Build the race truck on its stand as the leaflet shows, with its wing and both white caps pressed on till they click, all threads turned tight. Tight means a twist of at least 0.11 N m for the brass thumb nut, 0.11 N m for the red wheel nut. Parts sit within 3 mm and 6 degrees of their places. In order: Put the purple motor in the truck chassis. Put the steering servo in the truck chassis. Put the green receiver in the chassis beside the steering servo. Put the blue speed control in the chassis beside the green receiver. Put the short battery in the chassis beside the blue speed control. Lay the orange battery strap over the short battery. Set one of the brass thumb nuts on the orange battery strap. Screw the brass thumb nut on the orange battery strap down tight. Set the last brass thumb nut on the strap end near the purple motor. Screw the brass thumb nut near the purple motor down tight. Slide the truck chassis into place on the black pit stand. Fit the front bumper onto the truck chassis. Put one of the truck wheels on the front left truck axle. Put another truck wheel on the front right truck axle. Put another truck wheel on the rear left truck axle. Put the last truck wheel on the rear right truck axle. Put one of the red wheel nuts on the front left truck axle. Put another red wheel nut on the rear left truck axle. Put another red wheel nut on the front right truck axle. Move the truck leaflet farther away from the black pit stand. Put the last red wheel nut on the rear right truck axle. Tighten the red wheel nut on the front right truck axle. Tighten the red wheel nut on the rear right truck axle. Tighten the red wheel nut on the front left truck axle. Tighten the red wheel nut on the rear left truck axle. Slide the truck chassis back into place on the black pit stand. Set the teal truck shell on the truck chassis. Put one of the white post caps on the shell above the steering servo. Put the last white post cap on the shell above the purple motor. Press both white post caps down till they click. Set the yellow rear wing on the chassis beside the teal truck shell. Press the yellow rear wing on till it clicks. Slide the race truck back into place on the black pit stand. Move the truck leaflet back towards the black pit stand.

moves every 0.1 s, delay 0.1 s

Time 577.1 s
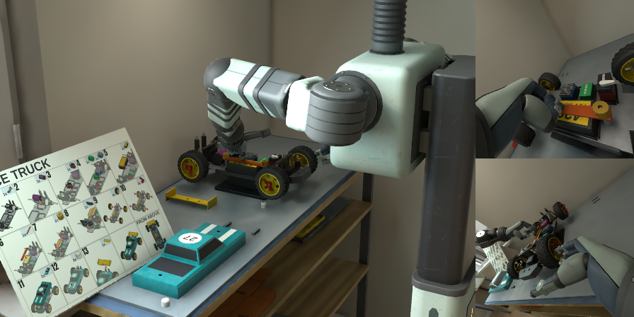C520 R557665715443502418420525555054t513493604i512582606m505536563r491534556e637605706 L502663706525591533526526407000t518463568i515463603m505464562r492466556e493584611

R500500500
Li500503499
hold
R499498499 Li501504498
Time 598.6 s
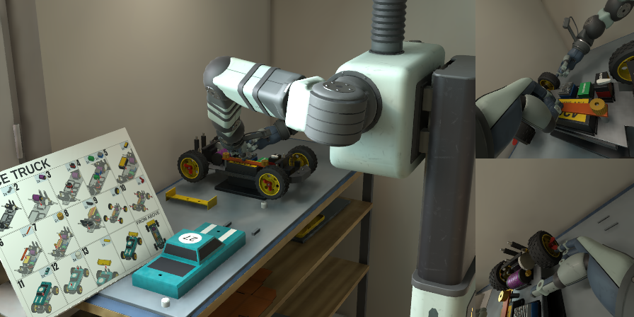C520 R501666743432513428441549565053t513493604i513582605m505536563r491534556e585608719 L502663705525591532525526407000t518463568i514459605m505464562r492466556e493583611

Ri501494501
Ri501494501
Ri501495501
Ri501496501
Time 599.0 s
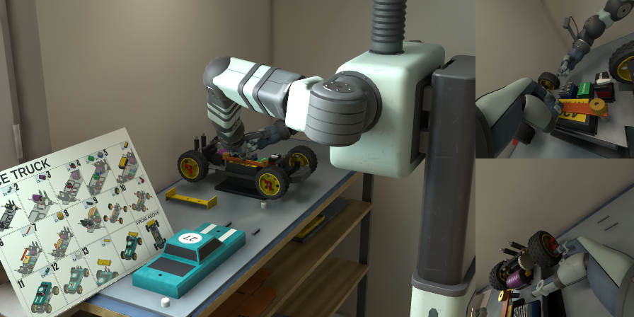C520 R501666743432513428441549565051t513493604i513576606m505536563r491534556e585608719 L502663705525591532525526407000t518463568i514459605m505464562r492466556e493583611

hold
hold
R500498499
R501497499
R502496499i500501500
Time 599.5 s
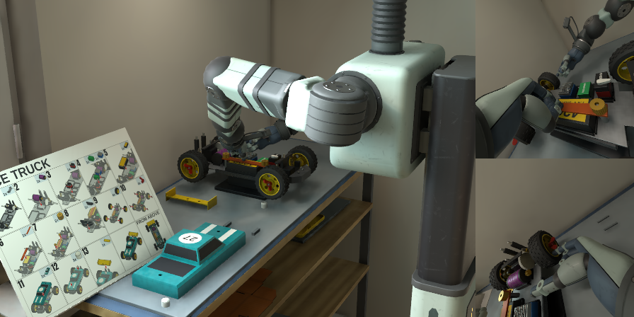C520 R501666743432513428441549565049t513493604i513572607m505536563r491534556e586607720 L502663705525591532525526407000t518463568i514459605m505464562r492466556e493583611

R502497499
R501498499i499509499
Ri499511498
hold
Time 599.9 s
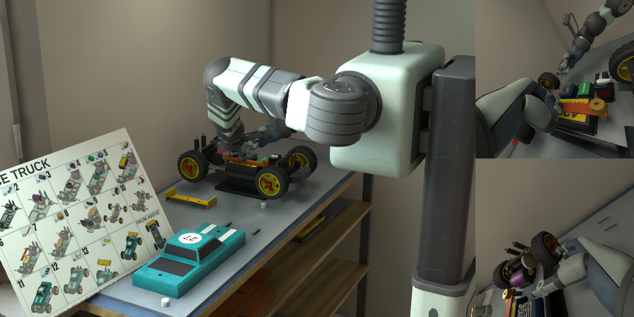C520 R502664743432513428441549565051t513493604i513578607m505536563r491534556e587605720 L502663705525591532525526407000t518463568i514459605m505464562r492466556e493583611

Ri500508498 Li498486502
Ri500509497 Li498486502
Ri500510497 Li498486502
Ri500511497 Li498486502
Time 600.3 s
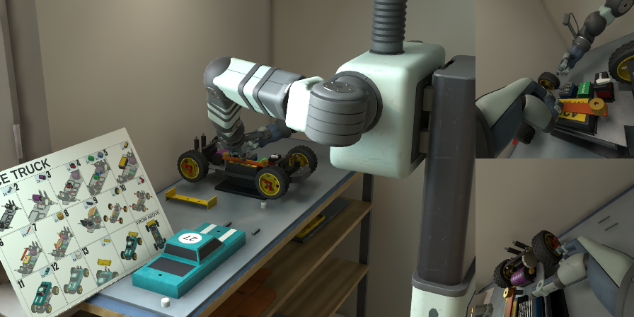C520 R502664742432513428441549564053t513493604i513580607m505536563r491534556e587605720 L502663705525591532525526407000t518463568i514458605m505464562r492466556e493584611

Ri500511496
Ri500512496
Ri500512496
Ri501513496
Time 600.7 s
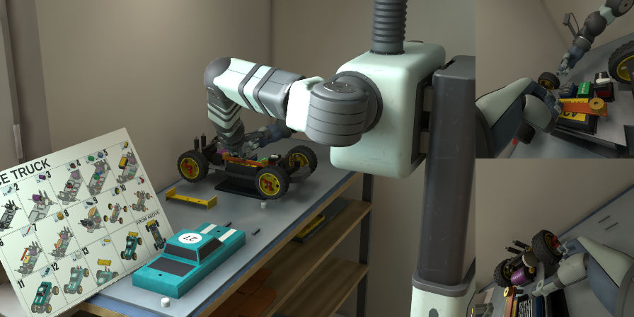C520 R502664742432513428441549564054t513493604i512582606m505536563r491534556e587605720 L502663705525591532525526407000t518463568i514458605m505464562r492466556e493584611

R499498504
R499495504i501512496
R499492505i502511496
R498491506i503511496
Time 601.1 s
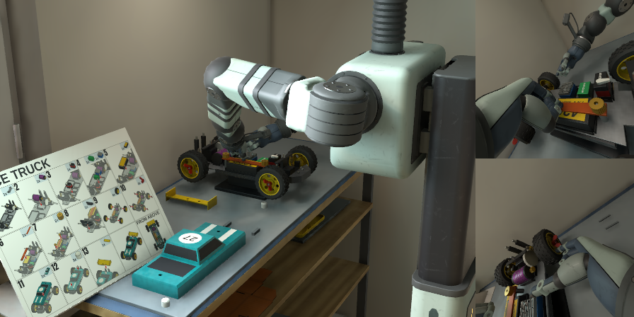C520 R502664741433513427441550564055t513493604i510585605m505536563r491534556e587603721 L502663705525591532525526407000t518463568i514458605m505464562r492466556e493584611

R496491507501501501500i505511496
R494493508
R495496507i506513495
hold
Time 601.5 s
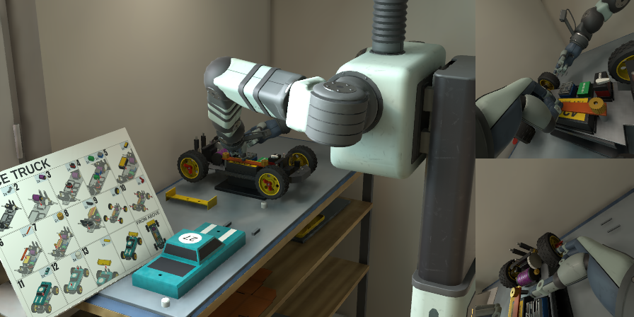C520 R501661742432512427441549564054t513493604i512583606m505536563r491534556e587602721 L502663705524591532525526407000t518463568i514457605m505464562r492466556e493584611

hold
Ri501512495 Li497488502
hold
Ri500510496
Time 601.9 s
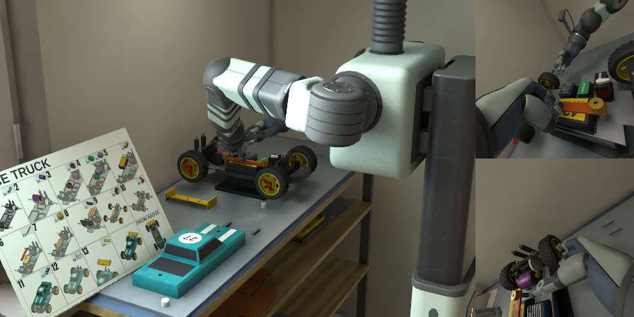C520 R500660743432513427440549564056t513493604i517587605m505536563r491534556e587602721 L502663705525591532525526407000t518463568i514458605m505464562r492466556e493584611

R500501504i499509496
R498501505i498509496
R497501505i498507496
R496501504i497505497
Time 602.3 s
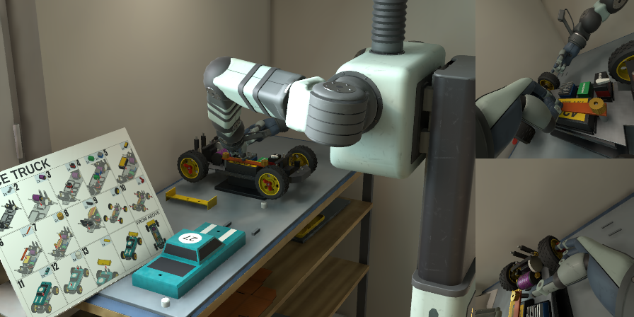C520 R499660744432513428441549564058t513493604i515590603m505536563r491534556e586603721 L502663705525591532525526407000t518463568i514458605m505464562r492466556e493584611

R496501503i496504498
R497501502i497504498
Ri498503498
Ri498501499
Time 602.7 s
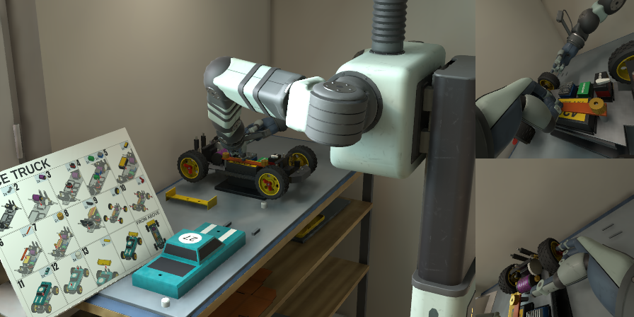C520 R499660744432513428441548565057t513493604i512588603m505536563r491534556e585603720 L502663705525591532525526407000t518463568i514458605m505464562r492466556e493584611

Ri499499500
Ri499497501
Ri500495502
Ri500493502
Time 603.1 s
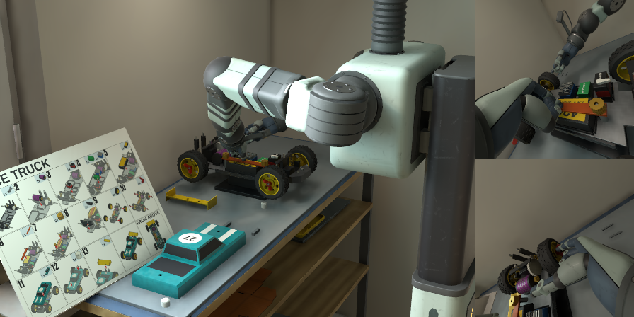C520 R498660745432513428441549565055t513493604i512586604m505536563r491534556e585603720 L502663705525591532525526407000t518463568i514458605m505464562r492466556e493583611

Ri500491503
R498500499i500490502
R496500500i501489502
R494501500500499501500i501489502
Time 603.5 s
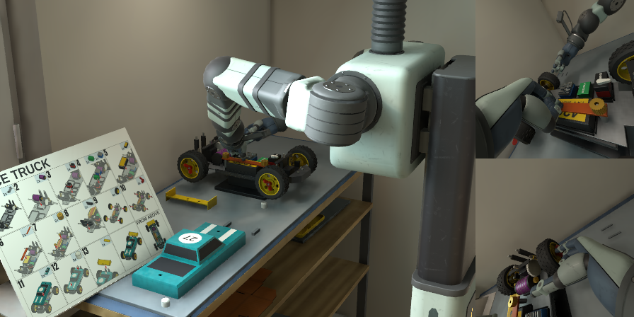C520 R498660745431513429442549565053t513493604i512582605m505536563r491534556e585604720 L502663705525591532525526407000t518463568i514459605m505464562r492466556e493583610

R494501500
R494501498i502491502
R494500497i502493501
hold
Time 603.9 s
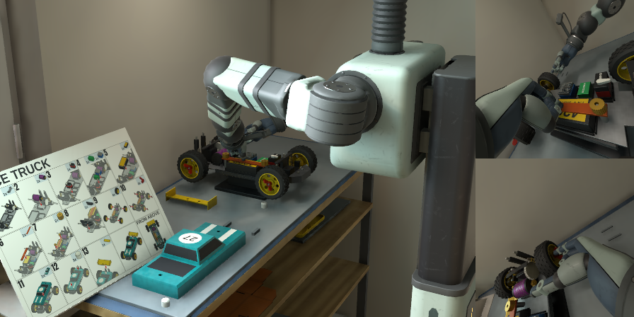C520 R497661747431513429442548565051t513493604i512576607m505536563r491534556e584606720 L502663705524591532525526407000t518463568i514458605m505464562r492466556e493583610

Ri502496500
hold
Ri503497501
R495500496i503497501
R494502497 Li497486502
R493503497i503498500
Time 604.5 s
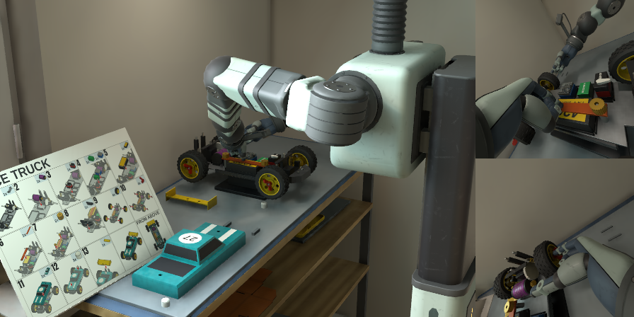C520 R497662747431513429442548565050t513493604i513575607m505536563r491534556e583607719 L502663705524591532525526407000t518463568i514458605m505464562r492466556e493583610

R493503496i502500500
R494502495i502502500
Ri501503500
R495501495
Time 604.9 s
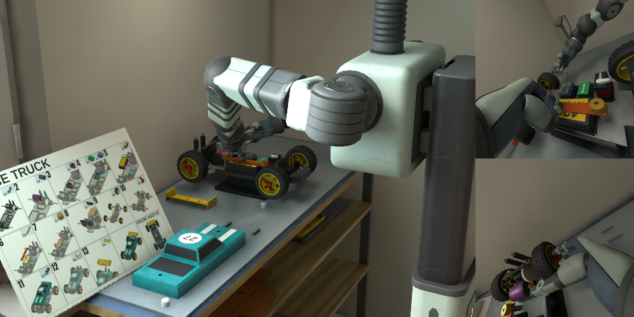C520 R497662747431513429442548566049t513493604i514572607m505536563r491534556e582608718 L502663705524591532525526407000t518463568i514458605m505464562r492466556e493583610

Ri500504500
hold
Ri500505499
Ri500505499
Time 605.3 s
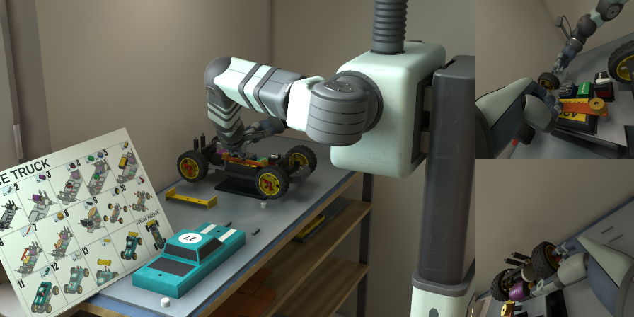C520 R497662747431513429442548566049t513493604i514573607m505536563r491534556e582609718 L502663705524591532525526407000t518463568i514458605m505464562r492466556e493583610

Ri500506499
R495502495
R495504495i500506499
R495506495
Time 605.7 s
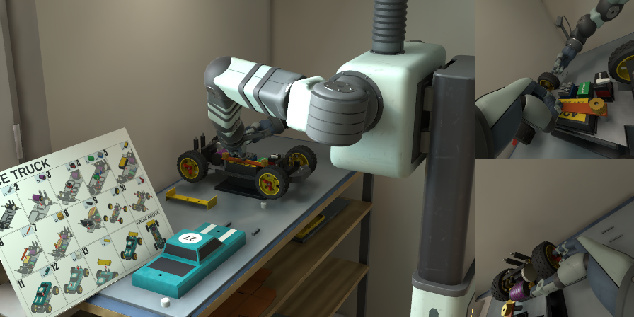C520 R496663747431513429441548566050t513493604i514575607m505536563r491534556e582609718 L502663705524591532525526407000t518463568i514458605m505464562r492466556e493584610

R496507495
R498507496 Li498487502
hold
Ri498500500
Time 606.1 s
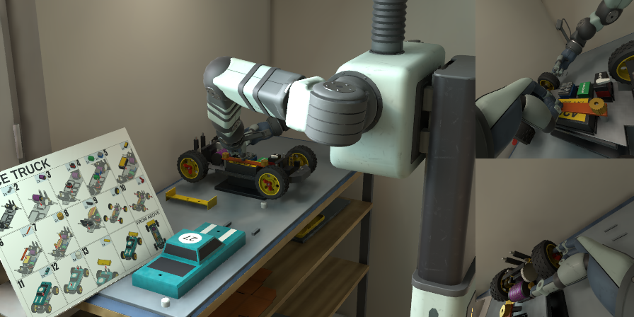C520 R495664746431513428441548565053t513493604i515580606m505536563r491534556e580612717 L502663705525591532525526407000t518463568i514458605m505464562r492466556e493584610

Ri497498500
hold
R501504498i497496500
R503506497i496496500
R505508496i496495501
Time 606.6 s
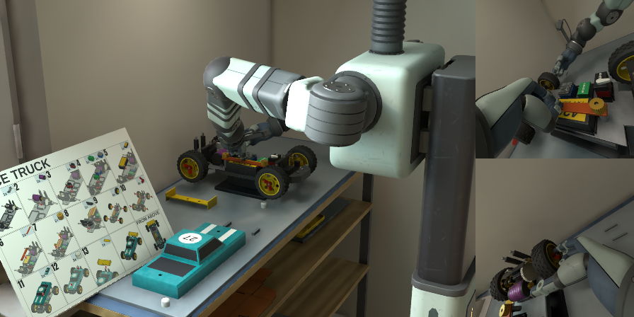C520 R495664746432512428440547565053t513493604i515580606m505536563r491534556e581612717 L502663705525591532525526407000t518463568i514458605m505464562r492466556e493583611

R506508495499500498500i496493501
R505507496i496491501
Ri497489501
Ri497489501
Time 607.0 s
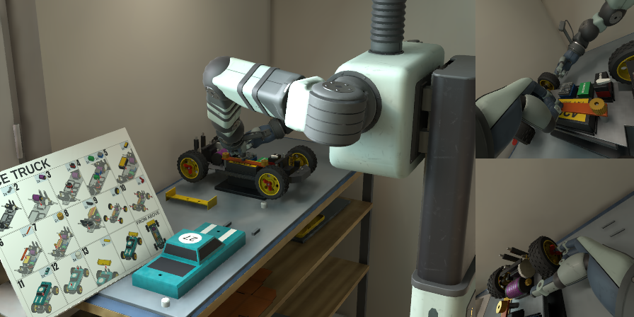C520 R497666746431513428441548565054t513493604i513582605m505536563r491534556e582611717 L502663705525591532525526407000t518463568i514458605m505464562r492466556e493583611

Ri497489501
hold
hold
R504503497
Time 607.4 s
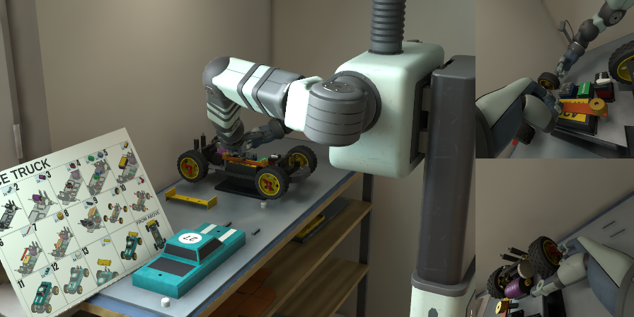C520 R497666746431513428441548565053t513493604i512581605m505536563r491534556e582611717 L502663705525591532525526407000t518463568i514458605m505464562r492466556e493583611

R505504496
R506504495 Li497486502
R507504495
Ri498488502
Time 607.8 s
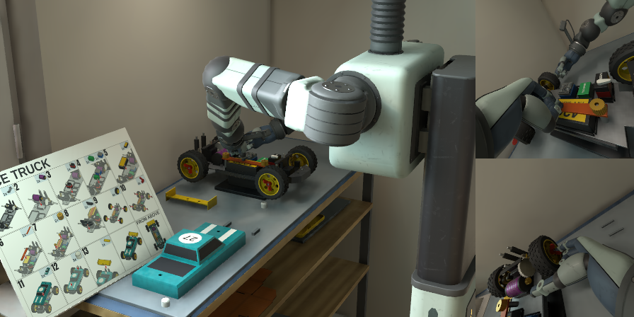C520 R498666745431513428441547565054t513493604i513584605m505536563r491534556e583611718 L502663705525591532525526407000t518463568i514459605m505464562r492466556e493583611

hold
Ri497486502
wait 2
R504504496i496486502
R506503495
hold
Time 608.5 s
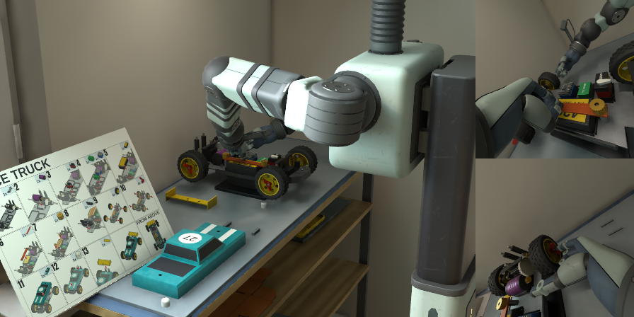C520 R498666745431513428441547565055t513493604i514585605m505536563r491534556e583610718 L502663705525591532525526407000t518463568i514459605m505464562r492466556e493583610

R505504496
Ri495484502
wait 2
R503504497
hold
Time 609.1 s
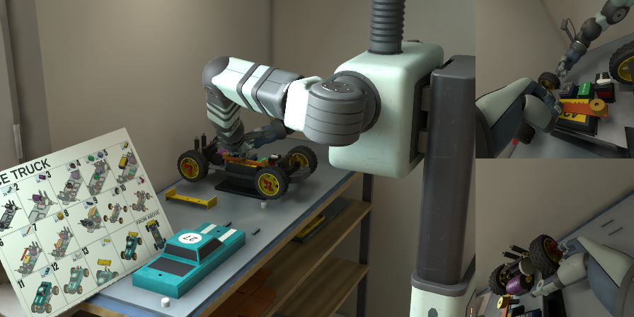C520 R498666745431513428440547565056t513493604i513586604m505536563r491534556e583610718 L502663705525591532525526407000t518463568i514459605m505464562r492466556e493583610

R502505498
R502505499
R505504503i496485502
R508504508 L501511498
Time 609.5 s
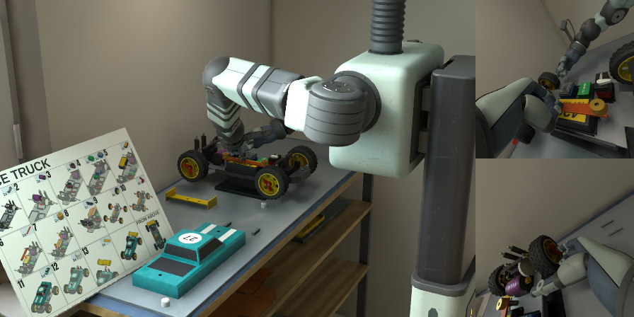C520 R498666745431513428440547565054t513493604i512584605m505536563r491534556e583611718 L502663705525591532525526407000t518463568i514459605m505464562r492466556e493583611

R511504513 L501503498
R513503515 L501493498e497495497
R509500509 L501482500i498489501e497489496
Ri501508499 L500474499i500501500e499482496
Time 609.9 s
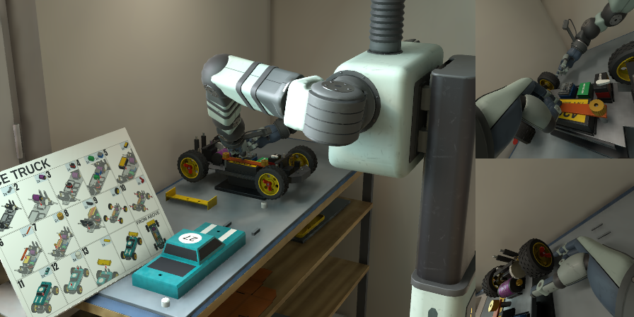C520 R502668751432513428441549564048t513493604i510572607m505536563r491534556e582617715 L502660706525592530525524406000t518463568i513449607m505464562r492466556e492580610

R501497497i502512499 L500481496i501507499
Ri503511499 Li501508498
Ri502506499 Li501507498
Li501505499
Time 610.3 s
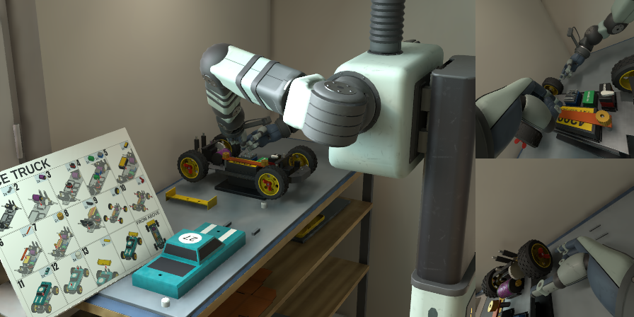C520 R502667751432513428441549565055t513493604i513585605m505536563r491534556e582616716 L502655705525592531525524406000t518463568i514457605m505464562r492466556e492576609

hold
hold
R500489493501499500500 L501509498
R501480490 L501518498
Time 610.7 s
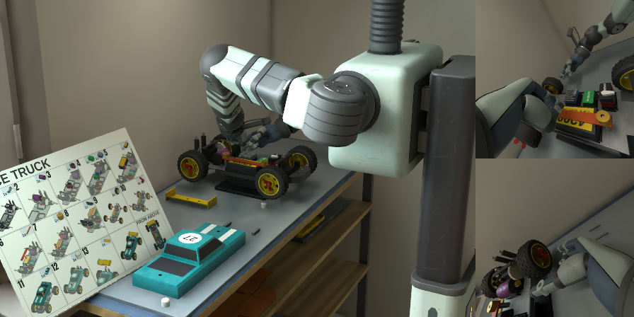C520 R501667751432513428441549564055t513493604i513586605m505536563r491534556e583614717 L502657705525592530525524406000t518463568i515461604m505464562r492466556e492577609

R501478488500500500500 L501520499
R500482487 L501516499
R497489487 L500513498
R495495487 L500512498
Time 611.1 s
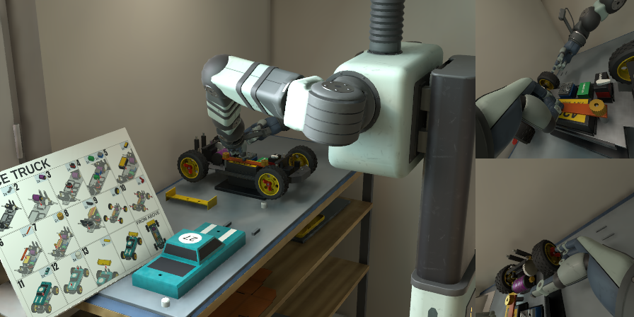C520 R501660747432513428441549564055t513493604i513586605m505536563r491534556e586604720 L502663705525592531525525406000t518463568i515462604m505464562r492466556e492582610

R495500492 L500513497
R494503499
R494504503
R495503503 Li499498501
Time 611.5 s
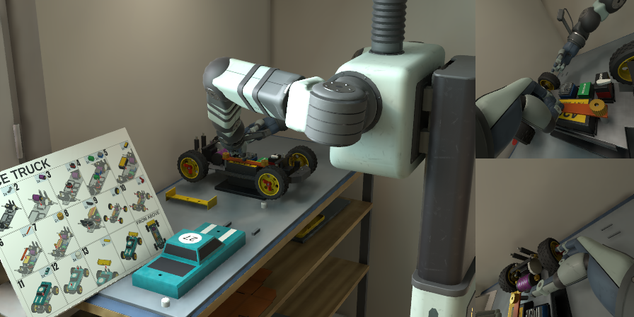C520 R499660745432513428441548564054t513493604i513583606m505536563r491534556e585603720 L502663705525591532525526407000t518463568i515462604m505464562r492466556e493584610

R496502501 L501512497
hold
Ri499507498 Li499496501
Ri499508498 Li499495502
Ri499509497
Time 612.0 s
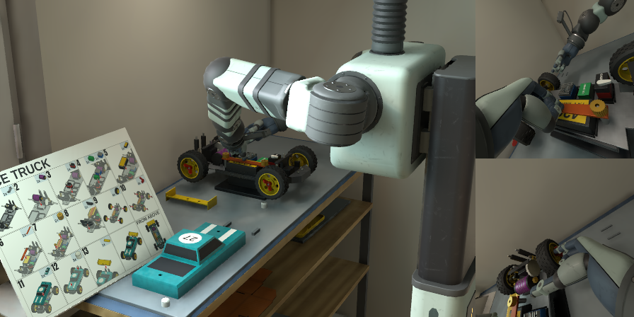C520 R499660745432513428441548565053t513493604i513580606m505536563r491534556e584604720 L502663706524591532525526407000t518463568i515462604m505464562r492466556e493584610

R497501499i499510497
R496501500i500511496 Li499495502
R496502500i500512496
Ri500513496
Ri500514495
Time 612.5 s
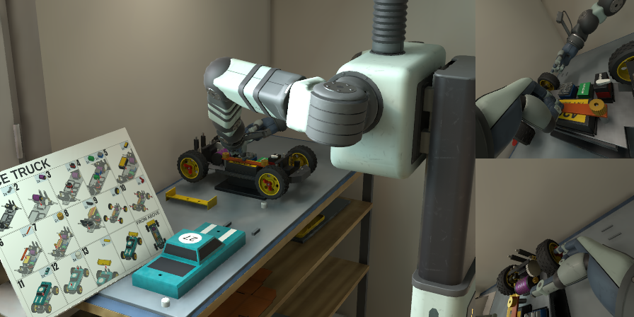C520 R498660746432513428441548565053t513493604i513580606m505536563r491534556e584605720 L502663705524591532525526407000t518463568i515461604m505464562r492466556e493584610

Ri500515495 Li499495502
Ri500516494
R495502500
R495502501i499516494 Li499494502
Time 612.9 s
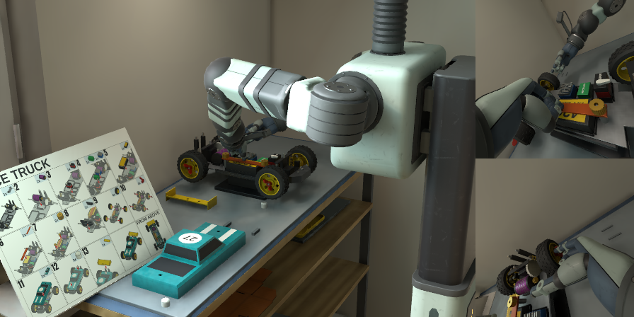C520 R498660745432513428441548565053t513493604i513581606m505536563r491534556e584605720 L502663705524591532525526407000t518463568i515461604m505464562r492466556e493584610

R495502501i499517493
Ri500518493
Ri500519492 Li499495501
Ri500520492
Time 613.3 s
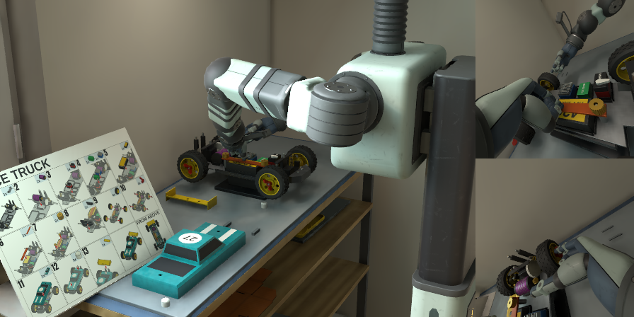C520 R498660746432513428441548565053t513493604i512581606m505536563r491534556e583605720 L502663705524591532525526407000t518463568i515460605m505464562r492466556e493584610

Ri500520491
R499501499i500521491 Li498491503
R502499497 Li499496502
R504498497i500520490 Li498492502
